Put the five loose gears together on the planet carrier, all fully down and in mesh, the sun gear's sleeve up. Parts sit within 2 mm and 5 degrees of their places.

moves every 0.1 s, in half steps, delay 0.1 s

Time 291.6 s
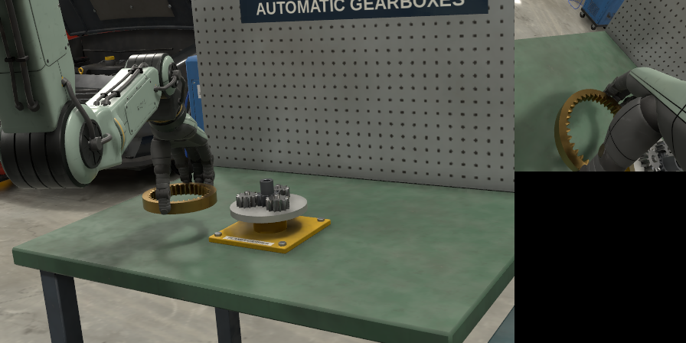C514 R462590583499600499524501597115t520485645i527632646m505630648r484625646e441542470

R590444489500516500500
R596450487500516500500
R598466486499516498500
R593490486499516498500
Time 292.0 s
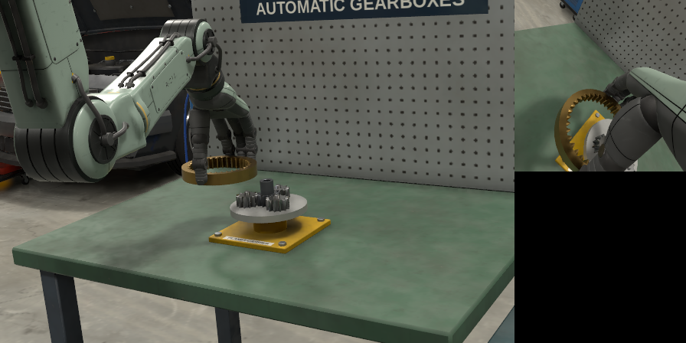C514 R485578580499600499537501593115t520485645i527631646m505630648r484625646e446541475

R576512490499516498500t498522503i500478505m501490501
R548532492499516498500
R522536496501514497500
R506530498501510497500
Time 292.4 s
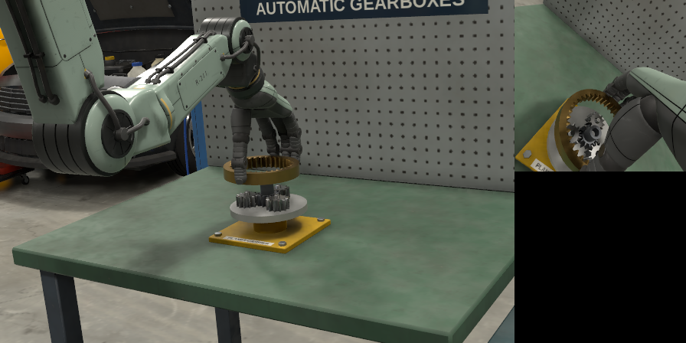C514 R499584578499600499548502588115t519485645i528631646m506630648r484625646e449541475

R500516500501506497500
hold
hold
hold
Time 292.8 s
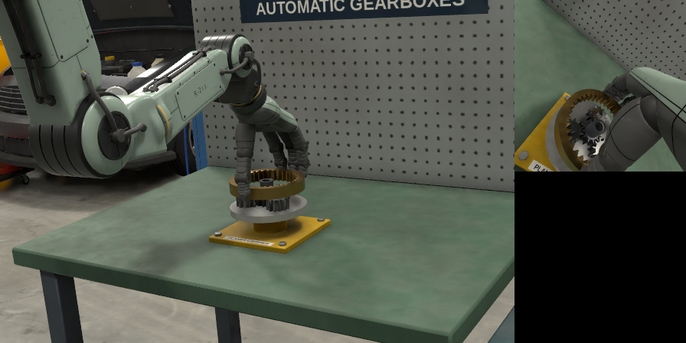C514 R500587578500600499551501586115t519485645i528631646m506630648r484625646e448541475

hold
hold
R497494499
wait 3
R499498498497502499500
R497502499497502497500
